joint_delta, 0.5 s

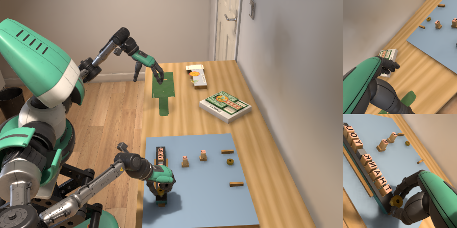R joints 138 74 -123 131 76 -52 35, 479 -189 78, 0 0 -100, 89 45 0, 20, tips 16 28 124, 24 62 125, 7 63 125, -10 43 56, -22 42 51. L joints 41 74 13 126 86 -97 22, 434 316 231, 1 0 -100, -97 25 0, 96, tips 15 12 123, 21 -106 124, 4 -106 125, -13 -107 122, -28 -104 102. Torso joints 152. Base. Camera 511 -934 899, 2 83 -56, 100 -4 -3

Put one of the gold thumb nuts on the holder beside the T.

R490496497498493510507485t500512497i499494498m500493497r500500500l501499500 B500500500
